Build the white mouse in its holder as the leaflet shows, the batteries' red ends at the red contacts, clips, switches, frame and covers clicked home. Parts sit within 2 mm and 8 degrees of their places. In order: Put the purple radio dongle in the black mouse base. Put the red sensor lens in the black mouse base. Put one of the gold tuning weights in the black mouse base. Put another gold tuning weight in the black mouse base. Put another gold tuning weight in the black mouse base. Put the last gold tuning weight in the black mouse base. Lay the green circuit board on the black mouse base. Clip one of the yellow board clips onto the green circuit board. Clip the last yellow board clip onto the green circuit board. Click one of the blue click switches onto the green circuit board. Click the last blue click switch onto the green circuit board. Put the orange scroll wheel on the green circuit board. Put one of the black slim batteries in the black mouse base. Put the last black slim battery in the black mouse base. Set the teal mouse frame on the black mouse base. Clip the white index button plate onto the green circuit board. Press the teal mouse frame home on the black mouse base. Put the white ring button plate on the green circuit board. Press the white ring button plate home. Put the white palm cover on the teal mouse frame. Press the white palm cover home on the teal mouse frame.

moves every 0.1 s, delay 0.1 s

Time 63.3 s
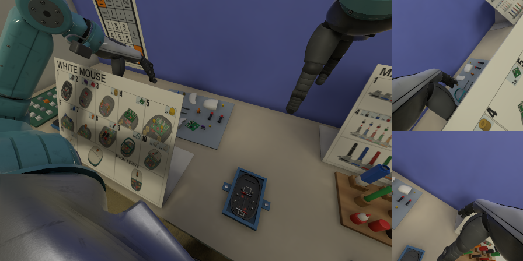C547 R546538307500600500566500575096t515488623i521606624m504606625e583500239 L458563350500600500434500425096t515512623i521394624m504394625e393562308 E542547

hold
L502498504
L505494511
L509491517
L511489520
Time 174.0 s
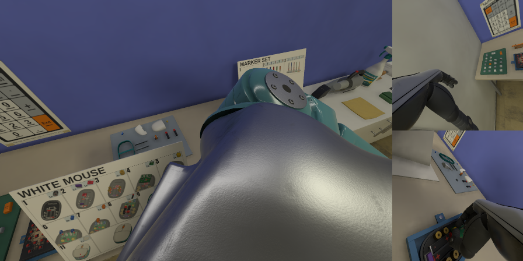C551 R532657331500600500425500566000t517535606i519554608m506544568e587572266 L377556156500600500594500465096t515512623i521394624m504394625e444550110 E431551

R501510499499500500500m500500497
R501511498t501509497
hold
Rm500501498
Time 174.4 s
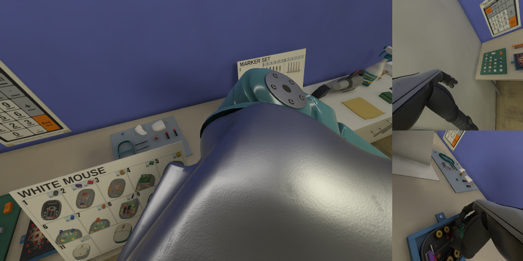C551 R532658331499600500425499566000t517535605i521555607m506544564e587572267 L377557157500600500594500465096t515512623i521394624m504394625e444551110 E431551

R500507499
R500503499
R500501499
R499499500
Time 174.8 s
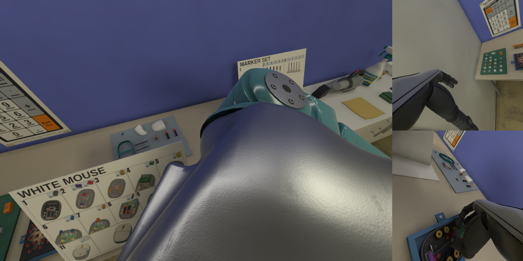C551 R532657330500600500425500566000t517535605i521554607m506545563e587572266 L377556156500600500594500465096t515512623i521394624m504394625e444550110 E431551

hold
hold
Rt501507497i499493496
Rt501502499i500498499
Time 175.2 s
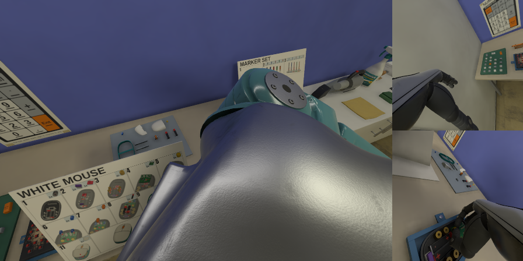C551 R532657330500600500425500566000t517535606i521554608m506545563e587572266 L377556156500600500594500465096t515512623i521394624m504394625e444550110 E431551

R500500500t500499500i500501500
R500500500
Rt500498500i501503500
Rt500497500i500504500m500500501
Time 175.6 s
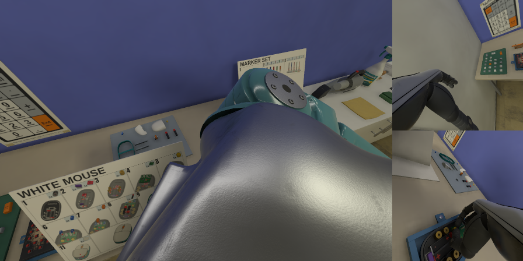C551 R532657330500600500425500566000t517535606i520555608m506545563e587572266 L377556156500600500594500465096t515512623i521394624m504394625e444550110 E431551

Rt500496500i499507500m500499505
Rt501498500m500498507
Ri498504500m500498508
Rm500500506
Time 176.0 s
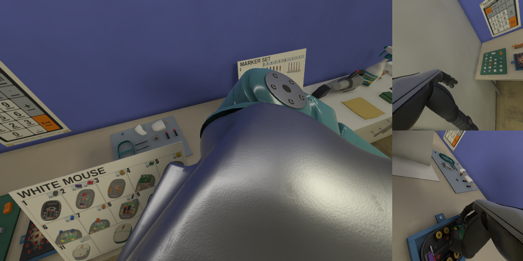C551 R532657330500600500425500566006t517531606i520561608m506543568e587572266 L377556156500600500594500465096t515512623i521394624m504394625e444550110 E431551

Rm500501504
Ri499500500m500501503
hold
hold
R499490501
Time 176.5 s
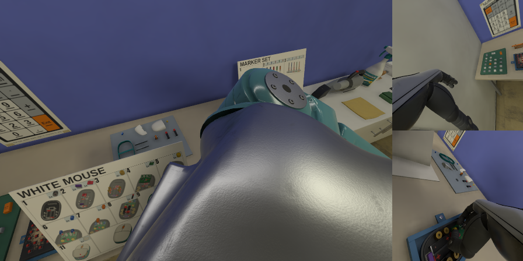C551 R532657330500600500425500566007t518532606i518562608m506543574e587572266 L377556156500600500594500465096t515512623i521394624m504394625e444550110 E431551

R496481504e498499493
R484483514e496511505
R470490526500501500500e492528521
R460493536e485541532
